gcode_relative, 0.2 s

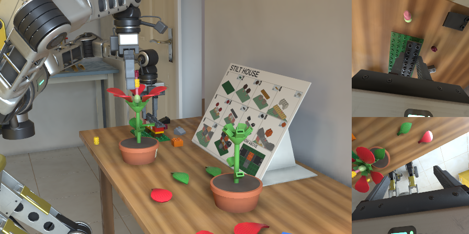R 362 -177 280, 0 0 -100, 0 -100 0, 110. L 438 281 69, 0 0 -100, 96 27 0, 31. Base. Camera 338 -1297 475, 12 96 -26, 99 -13 -2

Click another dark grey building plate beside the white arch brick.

T2 G91 G1 X0.0 Y-0.1 Z-3.2 A0.0 B0.0 C0.0 S0.0
